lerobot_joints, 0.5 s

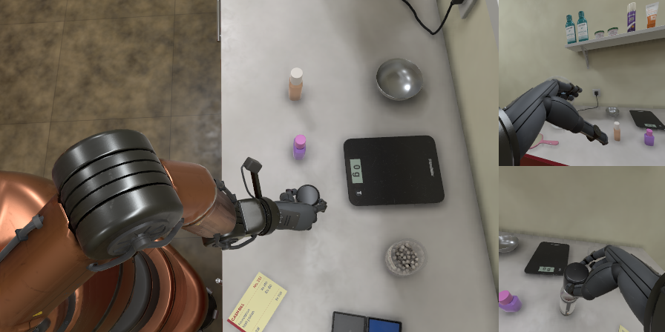R joints -2 43 -27 127 15 -45 49, 499 -326 202, 58 21 -79, 36 -93 1, 26, tips 12 15 104, 12 69 105, 6 38 53, -8 36 47. L joints 22 35 -3 101 88 57 -98, 559 190 377, 16 -82 -56, -90 12 -43, 81, tips 13 10 103, 18 -89 104, 3 -89 105, -11 -90 102. Torso joints 347. Camera 295 -429 1016, 20 26 -94, 69 -72 -5
{"right_j1.pos": -2.4, "right_j2.pos": 43.4, "right_j3.pos": -27.5, "right_j4.pos": 127.1, "right_j5.pos": 14.8, "right_j6.pos": -45.3, "right_j7.pos": 49.0, "right_grip.pos": 32, "right_thumb_x.pos": 11.9, "right_thumb_y.pos": 14.5, "right_thumb_z.pos": 104.1, "right_index_x.pos": 12.2, "right_index_y.pos": 68.8, "right_index_z.pos": 105.3, "right_middle_x.pos": 5.6, "right_middle_y.pos": 37.6, "right_middle_z.pos": 53.1, "right_ring_x.pos": -8.3, "right_ring_y.pos": 35.7, "right_ring_z.pos": 47.2, "left_j1.pos": 21.9, "left_j2.pos": 34.6, "left_j3.pos": -2.6, "left_j4.pos": 100.8, "left_j5.pos": 88.3, "left_j6.pos": 57.4, "left_j7.pos": -97.7, "left_grip.pos": 100, "left_thumb_x.pos": 12.6, "left_thumb_y.pos": 10.3, "left_thumb_z.pos": 103.3, "left_index_x.pos": 17.8, "left_index_y.pos": -89.0, "left_index_z.pos": 104.3, "left_middle_x.pos": 3.3, "left_middle_y.pos": -89.5, "left_middle_z.pos": 105.3, "left_ring_x.pos": -10.6, "left_ring_y.pos": -90.1, "left_ring_z.pos": 102.1, "t1.pos": 346.6}

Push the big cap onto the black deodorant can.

{"right_j1.pos": -1.2, "right_j2.pos": 47.3, "right_j3.pos": -26.2, "right_j4.pos": 124.5, "right_j5.pos": 15.4, "right_j6.pos": -46.4, "right_j7.pos": 49.7, "right_grip.pos": 14, "right_thumb_x.pos": 13.6, "right_thumb_y.pos": 28.8, "right_thumb_z.pos": 101.4, "right_index_x.pos": 13.6, "right_index_y.pos": 54.2, "right_index_z.pos": 103.4, "right_middle_x.pos": 5.6, "right_middle_y.pos": 37.1, "right_middle_z.pos": 53.4, "right_ring_x.pos": -8.3, "right_ring_y.pos": 35.4, "right_ring_z.pos": 47.1, "left_j1.pos": 21.9, "left_j2.pos": 34.7, "left_j3.pos": -2.6, "left_j4.pos": 100.8, "left_j5.pos": 88.3, "left_j6.pos": 57.4, "left_j7.pos": -97.8, "left_grip.pos": 100, "left_thumb_x.pos": 12.6, "left_thumb_y.pos": 10.3, "left_thumb_z.pos": 103.3, "left_index_x.pos": 17.8, "left_index_y.pos": -89.0, "left_index_z.pos": 104.3, "left_middle_x.pos": 3.3, "left_middle_y.pos": -89.5, "left_middle_z.pos": 105.3, "left_ring_x.pos": -10.6, "left_ring_y.pos": -90.1, "left_ring_z.pos": 102.1, "t1.pos": 346.9}
